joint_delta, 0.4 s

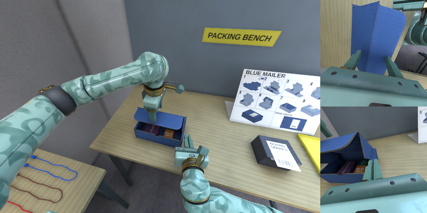R joints 28 26 -76 124 -15 -99 106, 428 -57 967, 97 6 -23, 6 -100 -1, 4. L joints 83 25 -71 101 121 -129 20, 475 85 1053, 11 -2 -99, -98 14 -11, 70. Torso joints 364. Base. Head 9 43. Camera 138 14 1406, 72 12 -68, 16 -99 0

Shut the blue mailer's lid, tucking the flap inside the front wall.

R645631478512638732407496 B500500500
